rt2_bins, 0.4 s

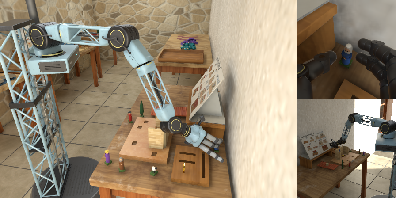R 915 -410 68, 85 12 -51, 15 -99 3, 38, tips 0 -32 176, 30 29 178, 0 29 178, -30 122 159. Camera 484 -1308 789, 9 89 -45, 99 -11 -2

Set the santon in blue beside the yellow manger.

0 140 129 120 128 128 128 191 128 128 128 128 128 128 128 128 128 128 128 128
